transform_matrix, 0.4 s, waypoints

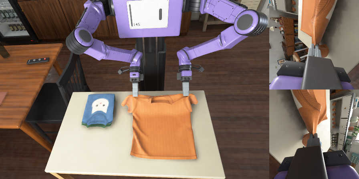R 368 -76 114, 76 1 -65, 65 1 76, 4. L 363 199 114, 76 1 -65, -65 -1 -76, 4. Base. Camera 985 35 894, -64 -12 -76, -7 99 -9
right matrix: -0.011 0.651 0.759 0.368 1.000 0.005 0.010 -0.076 0.002 0.759 -0.651 0.114; gripper: 0.004
left matrix: 0.015 -0.651 0.759 0.363 -1.000 -0.011 0.011 0.199 0.001 -0.759 -0.651 0.114; gripper: 0.004
base: 0.000 0.000 0.000

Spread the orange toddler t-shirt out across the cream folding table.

right matrix: -0.010 0.641 0.767 0.365 1.000 0.005 0.009 -0.076 0.002 0.768 -0.641 0.110; gripper: 0.001
left matrix: 0.016 -0.640 0.768 0.360 -1.000 -0.011 0.012 0.199 0.001 -0.768 -0.640 0.110; gripper: 0.000
base: 0.000 0.000 0.001
